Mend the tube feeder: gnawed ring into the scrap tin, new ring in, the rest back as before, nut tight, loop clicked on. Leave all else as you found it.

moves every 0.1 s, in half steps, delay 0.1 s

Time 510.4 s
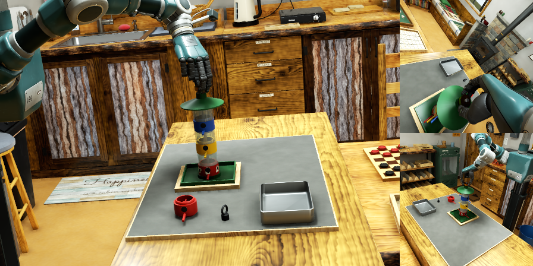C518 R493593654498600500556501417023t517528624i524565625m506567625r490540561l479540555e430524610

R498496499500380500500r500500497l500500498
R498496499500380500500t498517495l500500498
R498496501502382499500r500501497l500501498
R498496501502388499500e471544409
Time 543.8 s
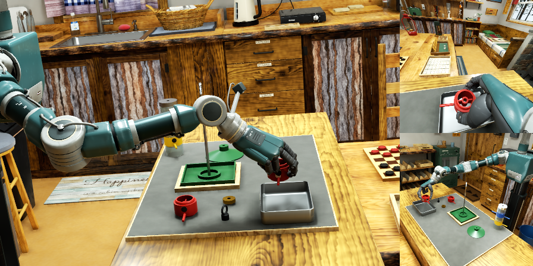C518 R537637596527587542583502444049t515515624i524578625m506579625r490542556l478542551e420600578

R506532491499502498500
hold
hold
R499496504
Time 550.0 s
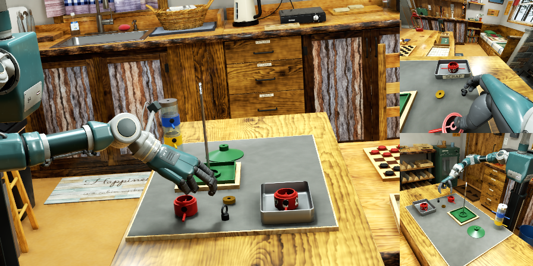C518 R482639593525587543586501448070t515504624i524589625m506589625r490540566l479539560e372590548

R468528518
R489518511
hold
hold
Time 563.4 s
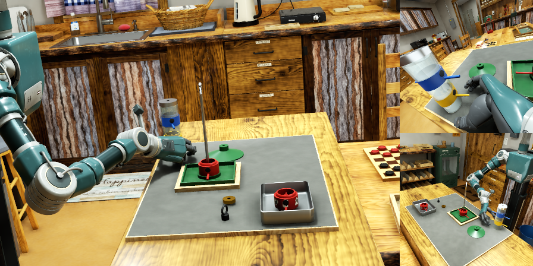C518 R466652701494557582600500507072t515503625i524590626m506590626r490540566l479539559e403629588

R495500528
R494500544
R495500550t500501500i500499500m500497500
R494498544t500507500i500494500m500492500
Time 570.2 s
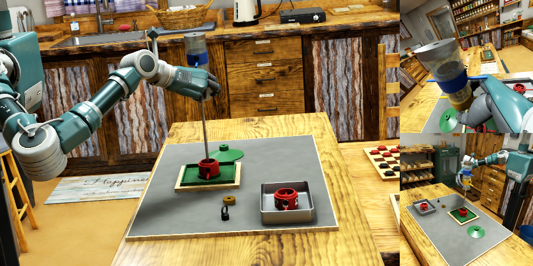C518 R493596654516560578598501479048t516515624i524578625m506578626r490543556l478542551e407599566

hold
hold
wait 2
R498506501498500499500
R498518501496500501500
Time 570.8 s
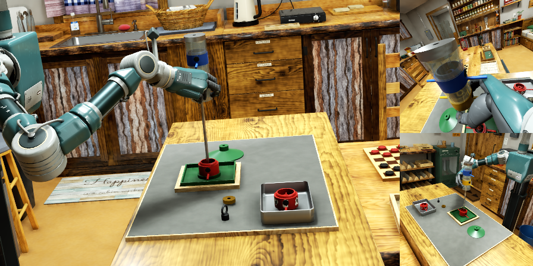C518 R493596654516560578598501479048t516515624i524578625m506578626r490543556l478542551e407599566

R497534503
R497542503
R498548501
R498544501
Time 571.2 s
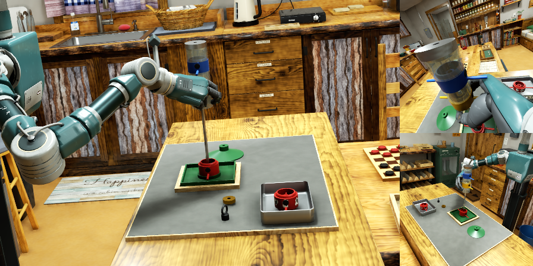C518 R493604654516562577598501479048t516515624i524578625m506578626r490543556l478542551e405602566

R498538501
R497532503
R499536504
R499544504
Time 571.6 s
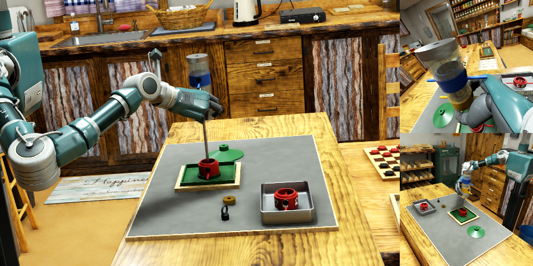C518 R493612654516562577598501479048t516515624i524578625m506578626r490543556l478542551e403606566

R498556501
R497566503
R497572503
R498572501t501520496
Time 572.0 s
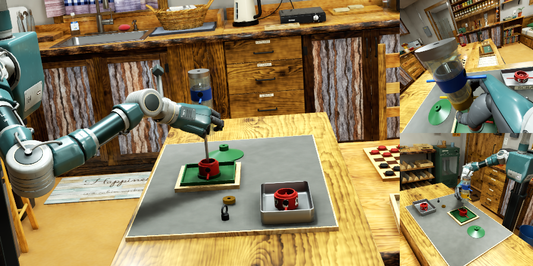C518 R493622654516562577598501480048t516515624i524578625m506578626r490543556l478542551e400609567

R498568501
R499562502
R499544504
R498528501
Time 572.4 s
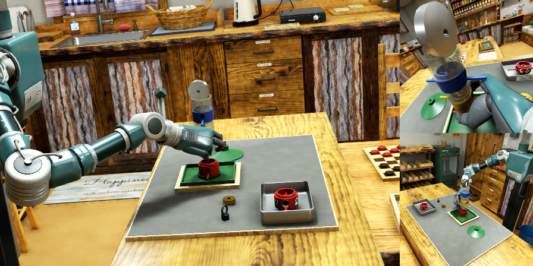C518 R493636654515562577598501480048t516514624i524578625m506578626r490543556l478542551e397614568

R498518501
R498516501
hold
R497502503
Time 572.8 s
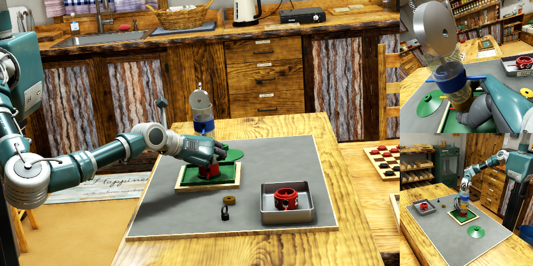C518 R493641654516562577598501479048t515514624i524578625m506578626r490543556l478542551e396616569

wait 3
R499502504t500510499i500496500m500493499
Rt499500500i499500500m500499500
Rt500499500i500501500m500501500
Rt500499500i500502500m500502500
Rt500499500i500502500m500502500
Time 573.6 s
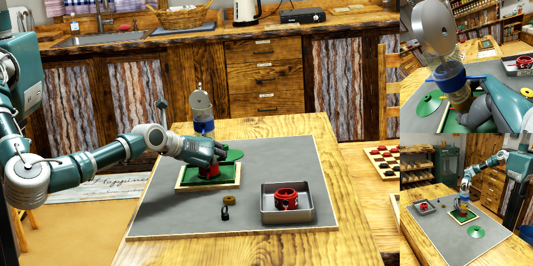C518 R493642654516562577598501479052t516512624i524580625m507580626r490543556l478542551e396616570

Rt500498500i500503500m500503500
R498498501t500496500i500503500m500504500
Rt500497500r500499502l500499501
Rt500499500r500498504l500498504
Rr500497505l501497504
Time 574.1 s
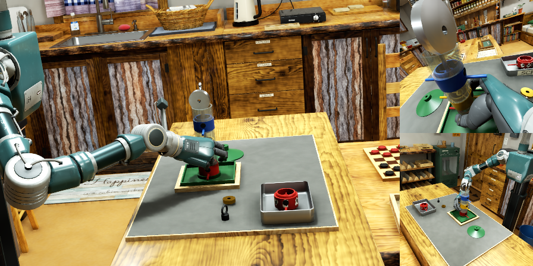C518 R493642654516562577598501479059t515509624i524583625m507584626r490542557l478541551e396616569

R498498493t500496500i500505500m500505499r500499506l501499505
R494498478t500494500i500507500m500506499
R488498459m500505500r500500504l500500503
R484498444
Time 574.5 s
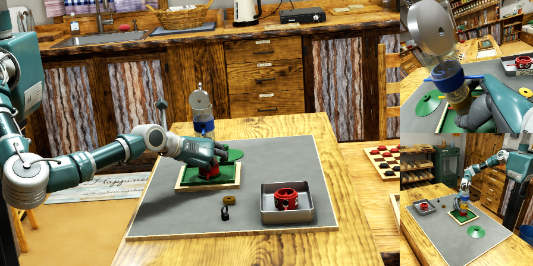C518 R492641651516562577598501479069t515505624i524589625m507589625r490541563l479540557e394614567

R483486439502500499500t499500500i499500500m499500500r500500502l500500502
R485466442505500497500t500501500r500500501
R488448453514500495500m500499500l501500501
R489440464523500492500
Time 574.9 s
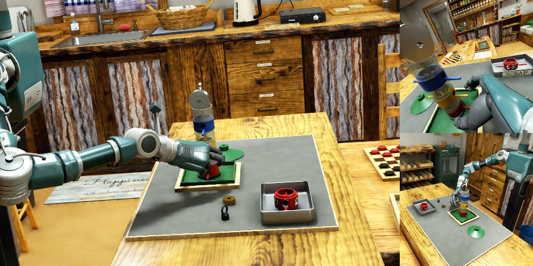C518 R489637639517560579598500479070t515504624i523589625m506589625r490540566l478539559e388606559

R490440476530500489500
R492444485534500489500
R493448494536502489500
R496454499536502489500
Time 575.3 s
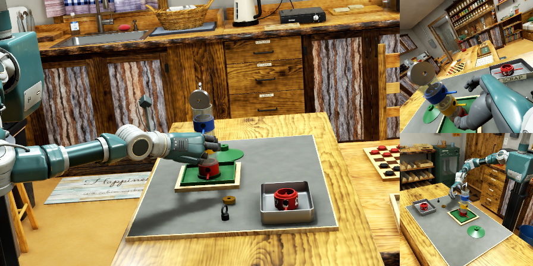C518 R488625634520540589598498479070t515504624i523589625m506589625r490540566l479539559e383600554

R496454505534502489500
R496456507534502489500
R495454509536500489500
R497456512536500489500
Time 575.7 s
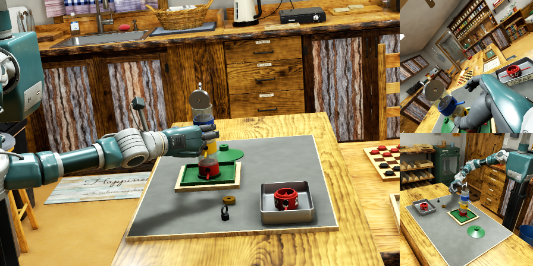C518 R488615634524516596597496476070t515504624i523589625m506589625r490540566l479539559e378612559

R500456515534500489500
R502460521532502488500e493588571
R503466526527502491500e500576568
R502476530518500495500e507550552
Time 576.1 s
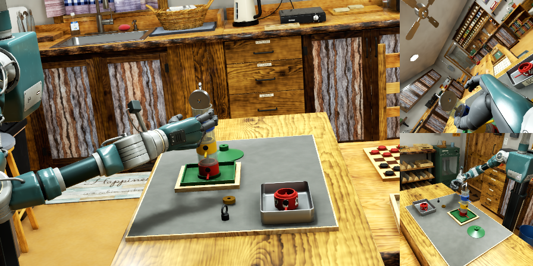C518 R489606637525492596596494474070t515504624i523589625m506589625r490540566l479539559e377628571

R502484523e509522527
R500492515502500499500e505510512
Re503504505
hold
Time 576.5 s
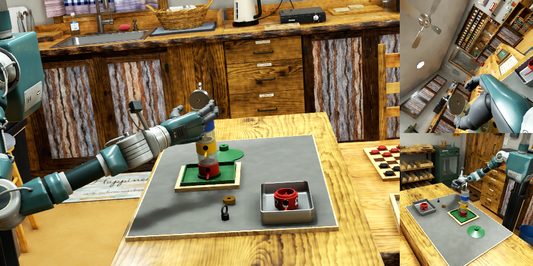C518 R489603640525486596596494474070t515504624i523589625m506589625r490540566l479539559e378631575

hold
hold
R501496513t500504500i500498500m500499500
R504494522t500510500i500495500m500496499r500500499l500500499
R506492533t500504500i500497500m500498500r500500501l500500501
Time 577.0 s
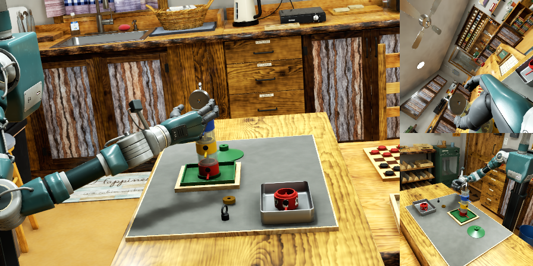C518 R490603642525486596596494474064t515508624i523587625m506588625r490540566l479539559e379631575

R507494535498500499500t500498500i501500500r500500501
R506494533l500500501
R503496526i500501500
R500496515r500500499
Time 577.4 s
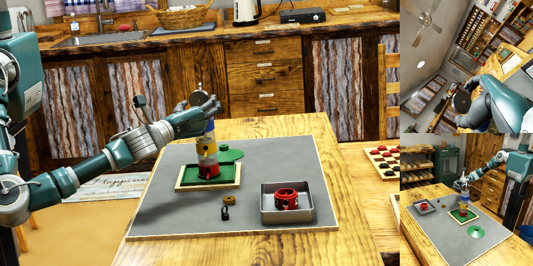C518 R491602648525486596596494474065t515507624i524587625m506587625r490540567l478539560e384628573

R498498508
hold
Rt500503500i500497500m500497500
Rt500506500i500494500m500492500
Rm500495500
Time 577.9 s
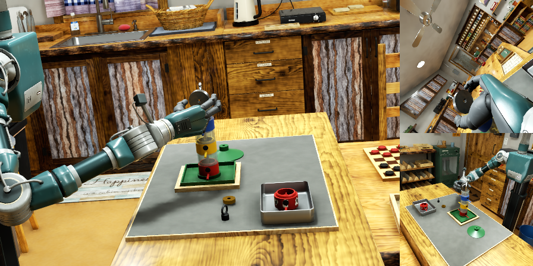C518 R491602648525486596596494474064t515507624i523586625m506586625r490540566l478539560e384628573

Rt500505500i500495500m500495500
Rt500504500i500495500m500496500
Rt500504500
Ri500499500m500499500l500500499
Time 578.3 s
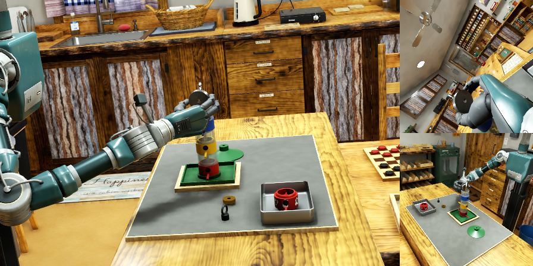C518 R491602648525486596596494474052t515512624i524579625m506579625r490540566l478539560e384628573

Rt500510499i500497500m500497499r500500498l501500498
Rt501517498i499493499m500493498r500500497l501500497
Rt501517498i499492499r500500497
Rt501518497i499490499m500490498r500500497l501500497
Rr500500497
Rr500500497l501500498
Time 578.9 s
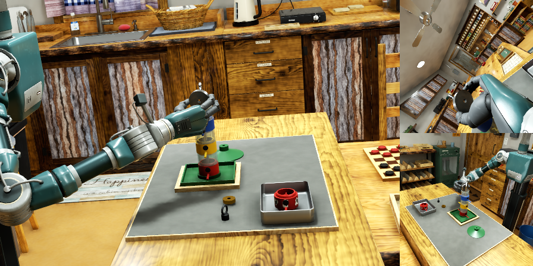C518 R491602648525486596596494474049t515515624i524579625m507578625r490540562l479539556e384628573

Rr500500497l500500498
hold
Rr500501497l500500498
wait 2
Rr499501499l500501499
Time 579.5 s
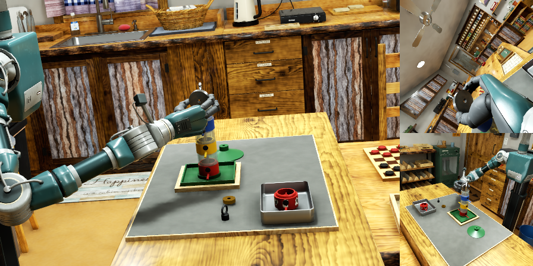C518 R491602648525486596596494474049t515515624i524579625m507578625r490541557l479539552e384628573

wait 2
R498490501r500502499l500501499
R498480499
R496468493498498499500
R495466488496496501500
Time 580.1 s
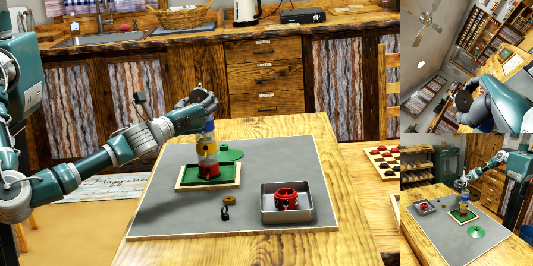C518 R491599647524487596597494475049t515515624i524579625m507578625r490543556l478541551e385624570

R495464488487492501500
R496464493479486501500
R499466496472482503500e524440467
R501470498468482504500e529436471
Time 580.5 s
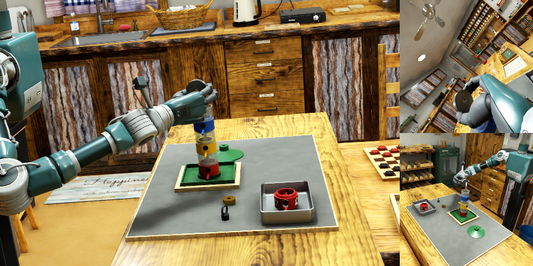C518 R491593645516499599598492484049t515515624i524579625m507578625r490543556l478541551e389614563

R500472500466482503500e530438475
R499474502464484503500
R499476504462486502500
R500478506462490502500
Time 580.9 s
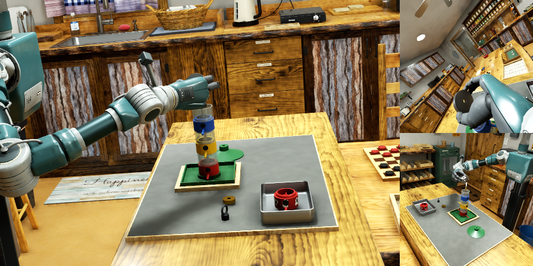C518 R491589645504523597600492497049t515515624i524579625m507578625r490543556l478541551e395601559

R500480508462492502500
R499480510460492502500
R499480512461494500500
R500482515461496500500
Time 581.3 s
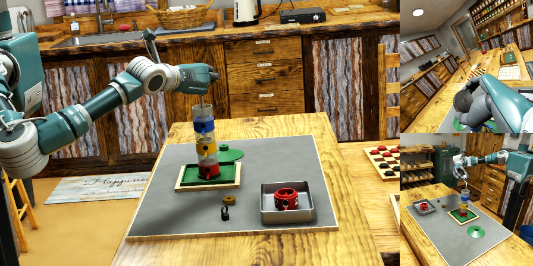C518 R491586646499549587600493505049t515515624i524579625m507578625r490543556l478541551e401592559

R500486515461496500500
R500486515459498499500
R500486516459498499500
R500488516461498500500
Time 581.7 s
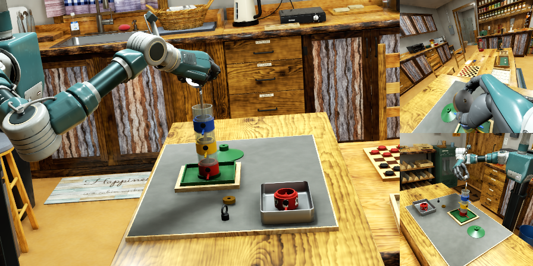C518 R491584648498571570600495509049t515515624i524579625m507578625r490543556l478541551e409584562

R502490517461500500500
R502490517461500498500
R499490520461500498500
R499492520461500498500
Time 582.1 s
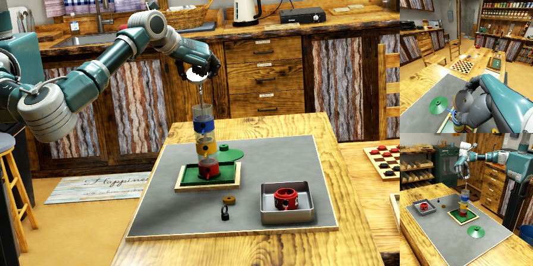C518 R492584650498587549599497510049t515515624i524579625m507578625r490543556l478541551e417576567

R501492519459500497500
R501492519461498498500
R499492518463498500500
R500494516465500499500
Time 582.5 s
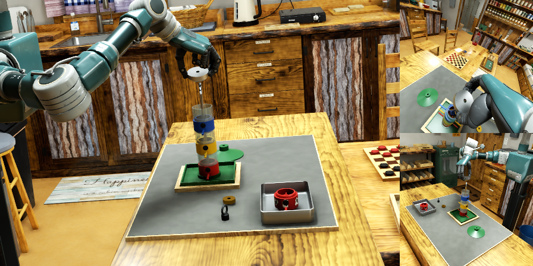C518 R492583652498597524599499512049t515515624i524579625m507578625r490543556l478541551e424568574

R500496515469500498500
R498498514473500499500t502518497l500501500
R499500512479500501500
R499504510484500500500
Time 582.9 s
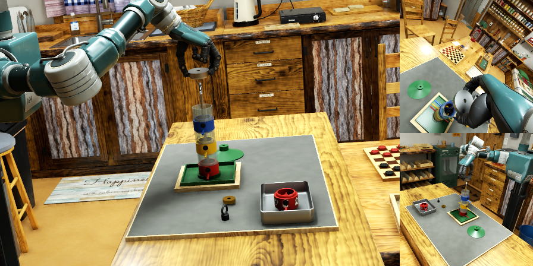C518 R493582654499600505599500512049t516515624i524579625m507578625r490543556l478542551e429562580

R498512508490500499500
R498518508
hold
R497506503
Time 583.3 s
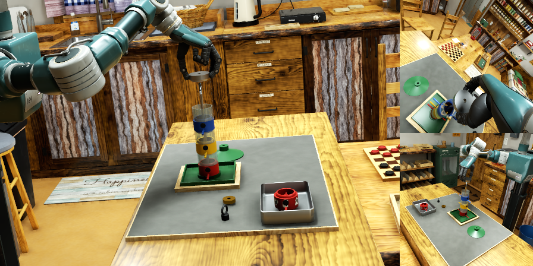C518 R493585654499600500599501512049t516515624i524579625m507578625r490543556l478542551e430562582

hold
hold
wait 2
R498500499502500501500
R499504498
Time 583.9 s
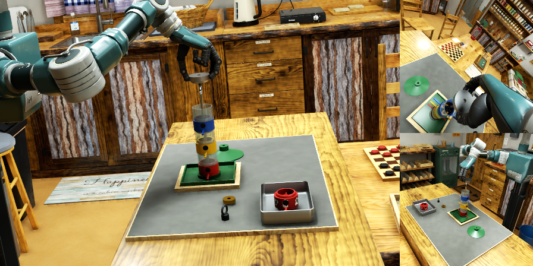C518 R493586654499600501599501512049t516515624i524579625m507578625r490543556l478542551e430563581

R498508499501500502500
R498510501
R497510503
R497508503
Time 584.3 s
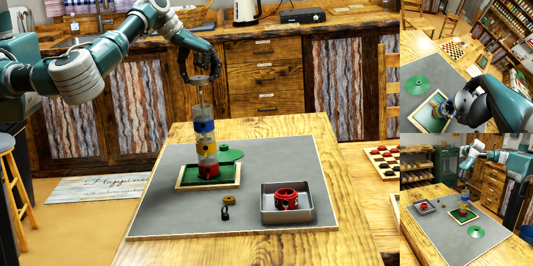C518 R493588654498600502599502512049t516515624i524579625m507578625r490543556l478542551e429564581

hold
hold
hold
R499508502
R499520502
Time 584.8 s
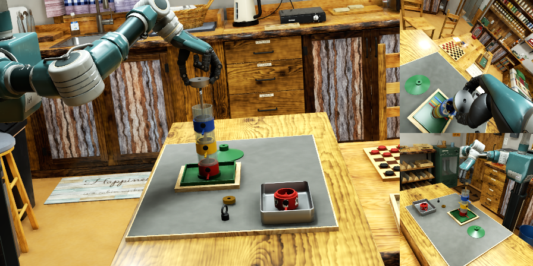C518 R493589654498600502599502512049t516515624i524579625m507578625r490543556l478542551e429564581

R498540501
R497550503
R497552503t500518497
R498544501
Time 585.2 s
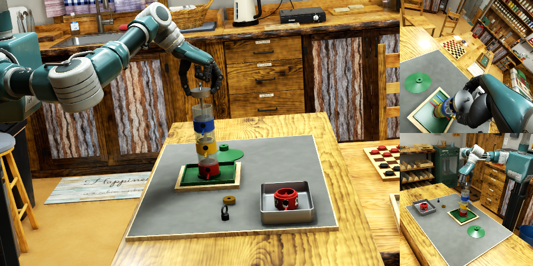C518 R493598654498600502599502512049t516515624i524579625m507578625r490543556l478542551e429569580

R498530501
R497520503
R497512503
R497512503
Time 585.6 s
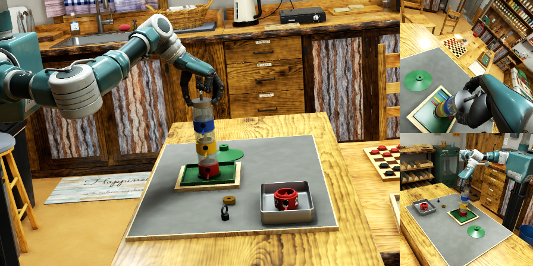C518 R493603654498600502599502512049t516515624i524579625m507578625r490543556l478542551e428571579

hold
hold
hold
R499502502
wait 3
